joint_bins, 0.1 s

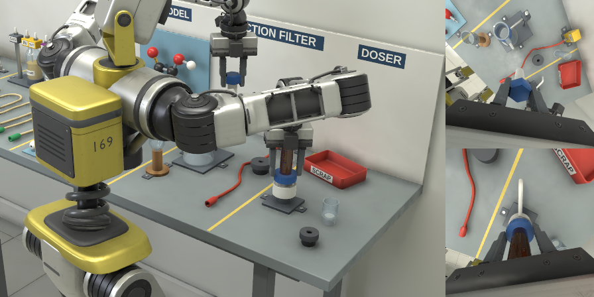R joints 99 31 -113 99 -86 70 -165, 441 -119 94, 0 0 -100, 78 -63 0, 55. L joints 122 23 -111 93 -61 82 -63, 440 71 273, 0 0 -100, 81 -59 1, 36. Torso joints 393. Base. Camera -757 -1086 884, 64 63 -43, 71 -70 3

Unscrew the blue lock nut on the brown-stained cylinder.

128 128 128 128 128 128 128 99 128 128 128 128 128 128 128 0 128 128 128 128
